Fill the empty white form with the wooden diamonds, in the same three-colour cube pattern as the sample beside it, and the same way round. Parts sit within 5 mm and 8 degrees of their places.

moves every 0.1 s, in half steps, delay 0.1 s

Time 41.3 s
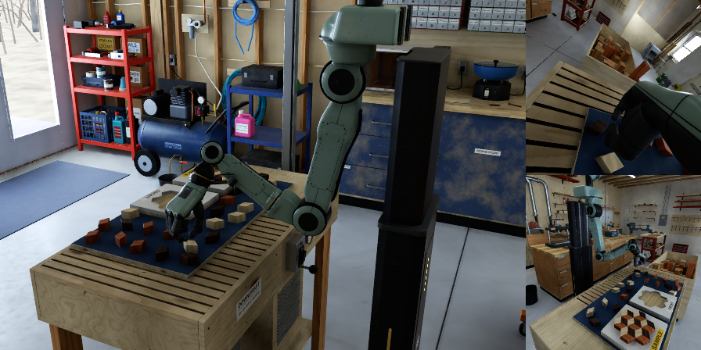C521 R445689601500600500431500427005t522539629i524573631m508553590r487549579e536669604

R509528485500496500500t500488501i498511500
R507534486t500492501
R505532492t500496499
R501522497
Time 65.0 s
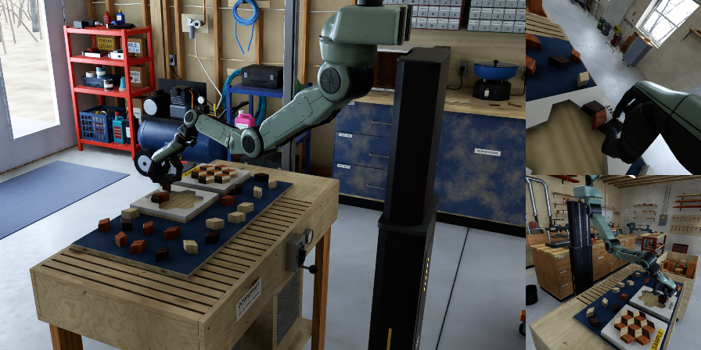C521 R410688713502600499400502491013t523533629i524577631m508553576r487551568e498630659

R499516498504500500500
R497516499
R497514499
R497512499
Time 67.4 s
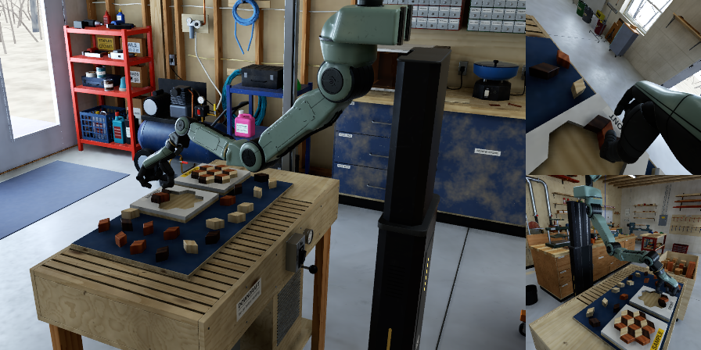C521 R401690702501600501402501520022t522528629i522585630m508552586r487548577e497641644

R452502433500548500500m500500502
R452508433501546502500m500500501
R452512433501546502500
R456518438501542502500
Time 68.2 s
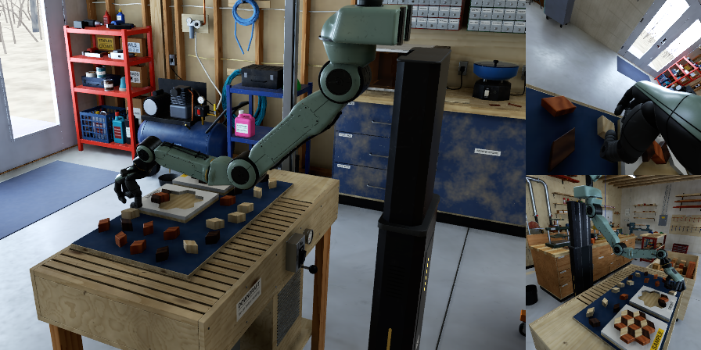C521 R384696678500600500429500570022t522528629i522585630m508553589r487548580e488642626

hold
hold
R502512499500502500500t500501500i500499500
R502524499
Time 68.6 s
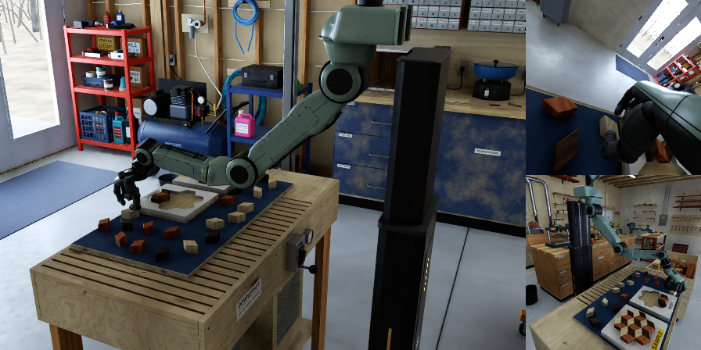C521 R383697677500600500429500570022t522528629i522585630m508553589r487548580e487642626

R499520498t500503499i500497499m500500499r500500499
Rt500502500i500498500m500500501r500500501
Rt500502500i500498500m500499500r500500499
Rt500500501i500500501m500500501r500500501
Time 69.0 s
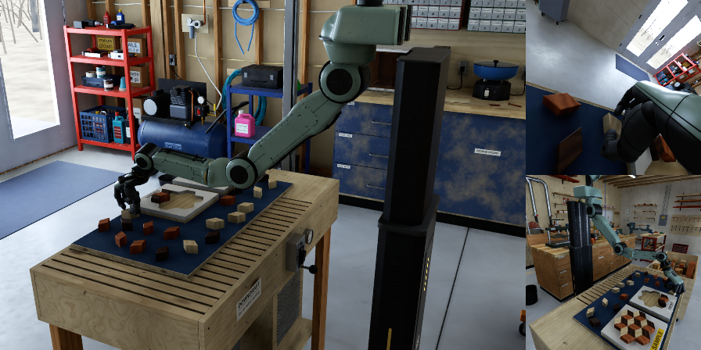C521 R383700677500600500430500571018t522530628i523582630m508552590r487548580e487642626

Ri500499500r500500499
Ri500499500r500500501
Rt500504500i501495500
Rt500505500
Ri501495500
Rt500503500i500495500
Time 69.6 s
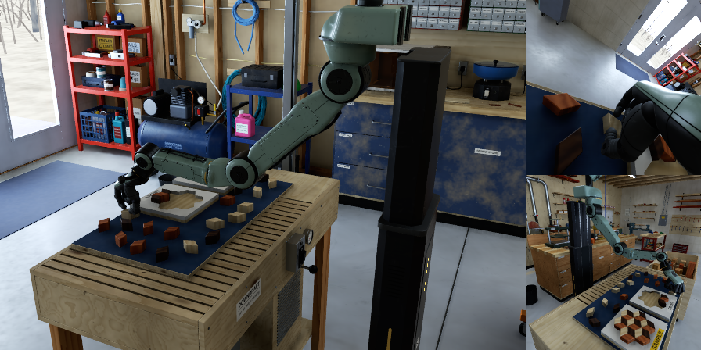C521 R383700677500600500430500571013t522533629i524578631m508553590r487548580e487642626

Rt500500499i500498499m500500499r500500499
Rt500502498i500496498m500500496r500500497
Rt500505497i501494497r500500496
Rm500500496r500500496
Rt500507497i501492497m500500496r500500496
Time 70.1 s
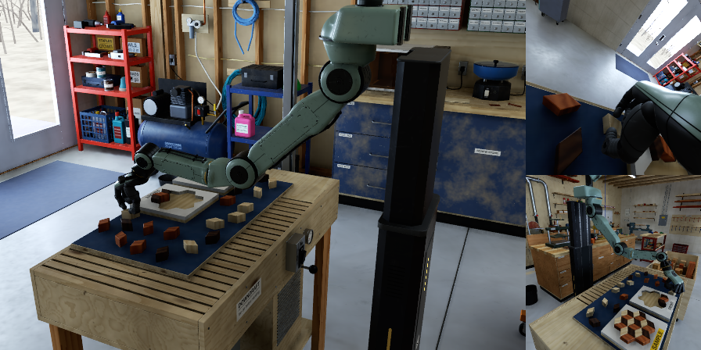C521 R383700677500600500430500571013t522533629i523577631m508553586r487549577e487642626

Rm500500496r500500497
Rm500500496r500500497
R500496500m500500496r500501497
R500480500
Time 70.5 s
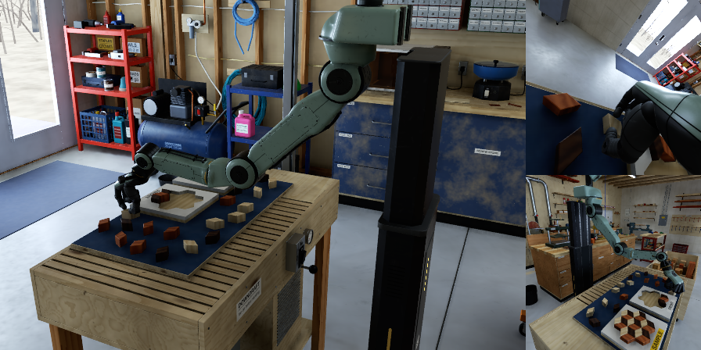C521 R383700677500600500430500571013t522533629i523577631m508553581r487549573e487642626

R501460502500498500500m500500497r500501497
R509444506500492500500m500501497r500501497
R519442514498484501500
R535462530498470501500
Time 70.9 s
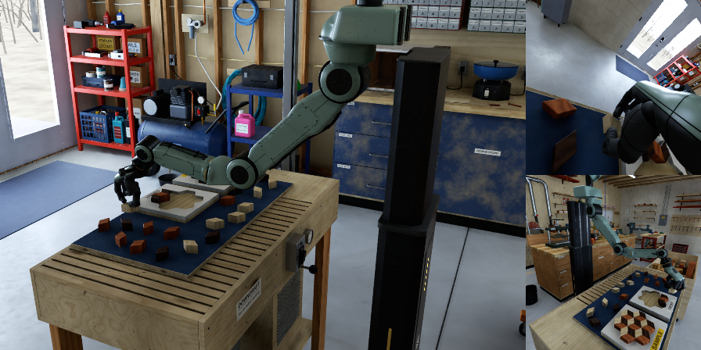C521 R384692678500600501428500569013t522533629i523577631m508553578r487550569e488642626

R551484543497456499500m500500499r500502499
R559494548497448499500
R559496548497448499500
R559500548497448499500
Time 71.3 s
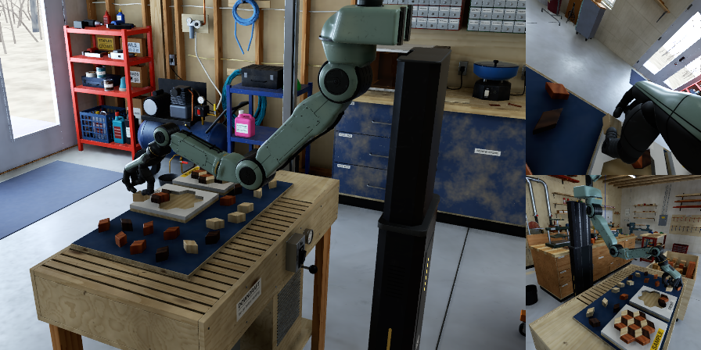C521 R396687687500600500408500540013t522533629i523577631m508554576r487552568e498646636

R559502548497446499500
R559504548497446499500
R547504541497458499500
R531504526497474499500
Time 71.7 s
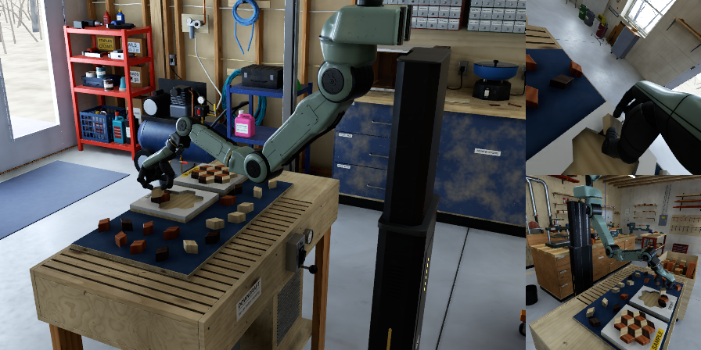C521 R408687697501600499400501501013t522533629i523577631m508554576r487552568e502642647

R515504509499488498500
R504502502499496498500
R500500500
hold
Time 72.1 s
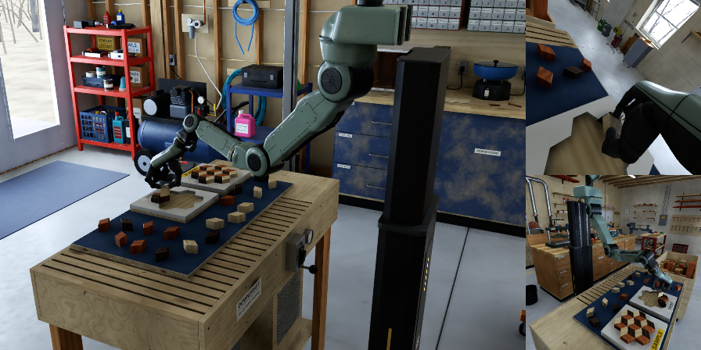C521 R411688700501600498400501492013t522533629i523577631m508554576r487552568e502641649

hold
R500500500
hold
hold
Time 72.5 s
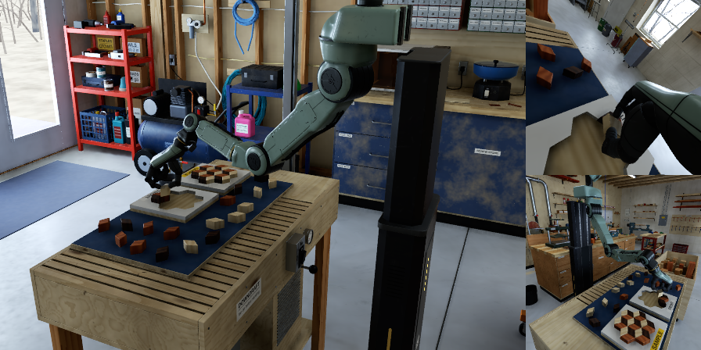C521 R411688700502600498400501492013t522533629i523577631m508554576r487552568e502641649

R501506497505500504500
R502514496507500507500
R501518497
R497516499
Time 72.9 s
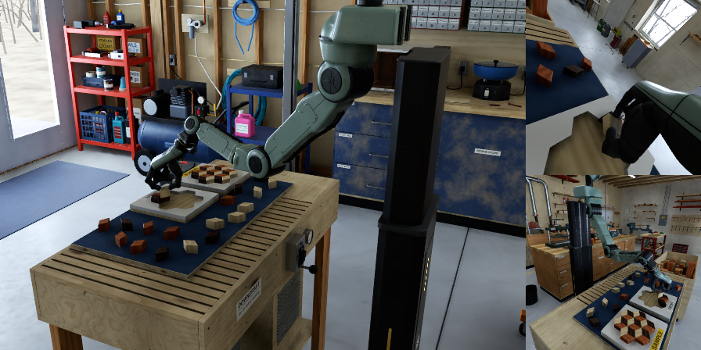C521 R411690699498600501400499492013t522533629i523577631m508554576r487552568e504644647

R496514500
R496512500
R497510499
R499510498
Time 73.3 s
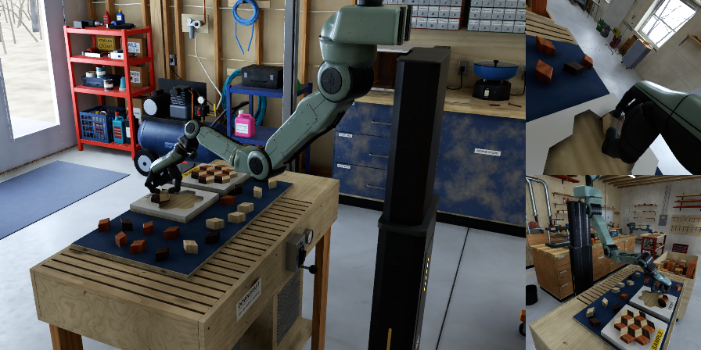C521 R410693700498600501400499492013t522533629i523577631m508554576r487552568e503643647

R502510499
R500508500
R498504501
R497502499
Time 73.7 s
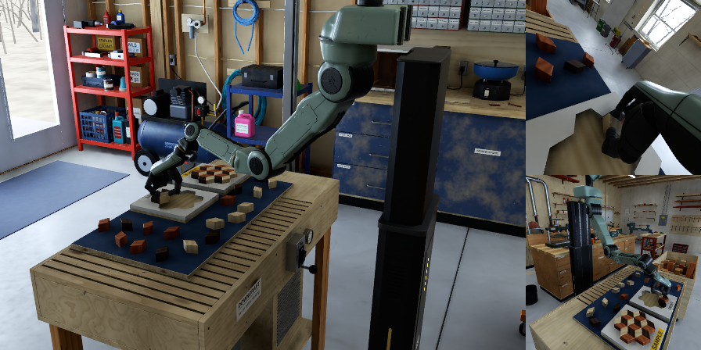C521 R411695699498600501400498492013t522533629i523577631m508554576r487552568e503643647

hold
hold
R500500500
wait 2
R500502500t500505498i501494497
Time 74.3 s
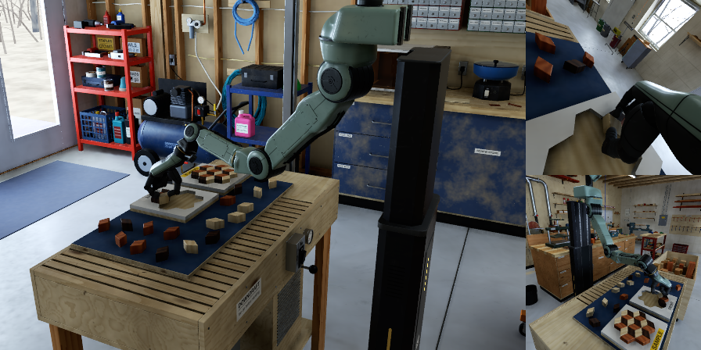C521 R410695699498600501400498492013t522533629i523577631m508554576r487552568e503643647

Rt500502499i500498499
R500502500t500499500i500501500
R500498500
R499484498t500498500i500501500
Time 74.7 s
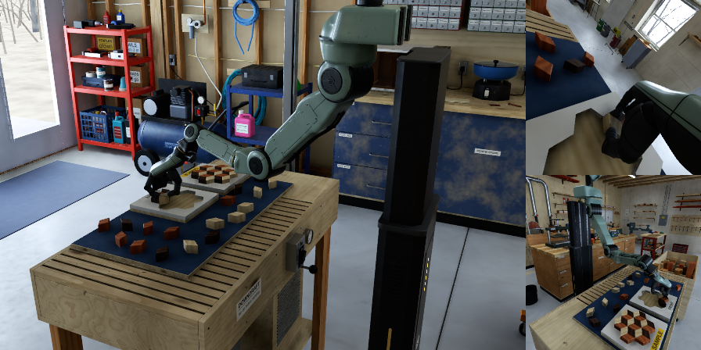C521 R410696699498600501400498492013t522533629i523578631m508554576r487552568e503643647

R496472493t500497500i499504500m500499504r500498504
R483472470500494500500t500495500i499507500m500500507r500499506
R470480441500490500500m500501508r500499506
R455490415501484497500t500498500m500500507r500499506
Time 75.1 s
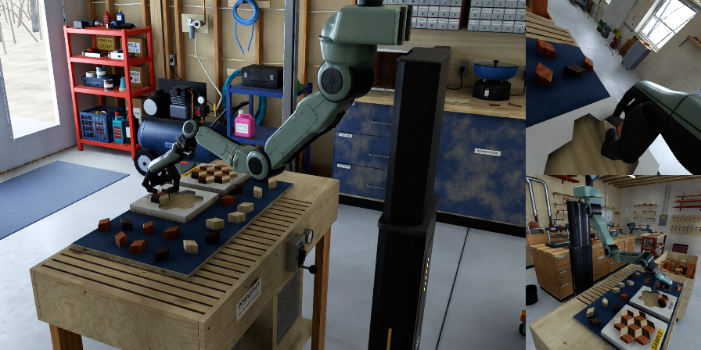C521 R408690695498600501401498489020t522529629i523583631m508553581r487551572e501644644

R444498398501480497500m500499506r500498505
R438498392500480500500m500499505r500498505
R441502393497480499500
R449508402497482499500i500499499
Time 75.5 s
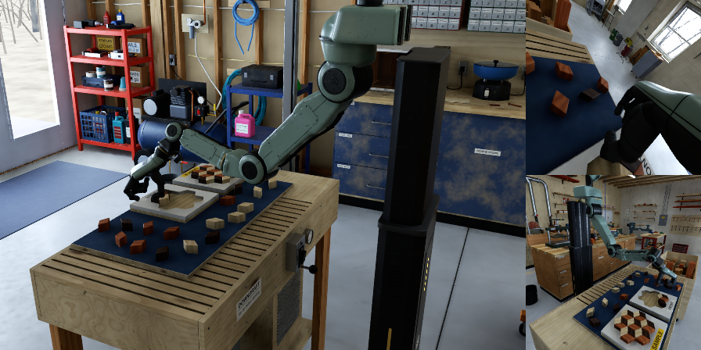C521 R395690672499600501403500475022t522528629i522585631m508552589r487549579e494643636

R456518416498484501500
R470526441498488501500
R482530464500492500500
R490522485
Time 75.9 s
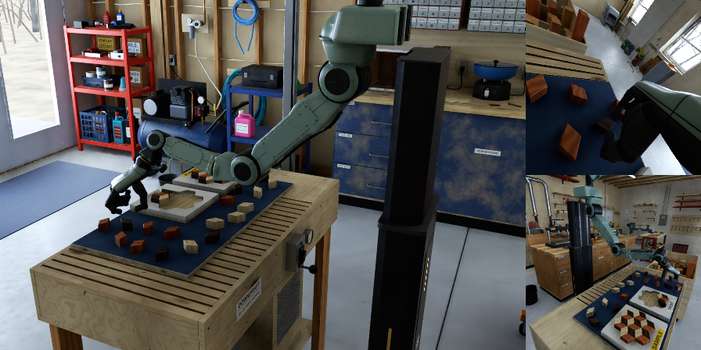C521 R387694656500600500407500464022t522528629i522584630m508553589r487548580e490642631

R499512498
hold
hold
hold
